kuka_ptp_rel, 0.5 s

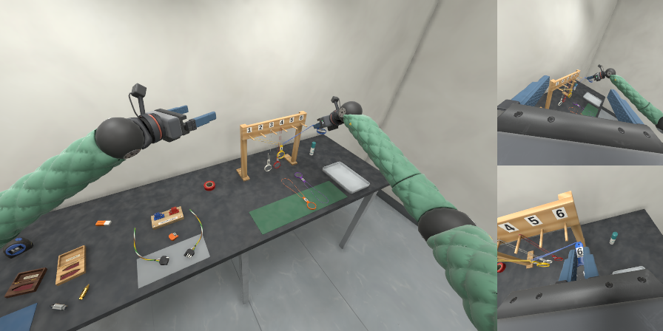R joints 58 26 -41 68 -123 57 -10, 1109 -212 324, 64 40 -65, 53 -85 1, 13. L joints 29 61 -20 142 33 -43 -131, 664 229 567, 86 -51 -7, -50 -86 11, 110. Torso joints 837. Camera 150 14 808, 77 10 -63, 13 -99 0

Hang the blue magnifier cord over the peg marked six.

R: PTP_REL {A1 0.99, A2 -1.10, A3 -0.25, A4 -2.11, A5 0.11, A6 -0.33, A7 -0.76}
R: GRIP(7.3)
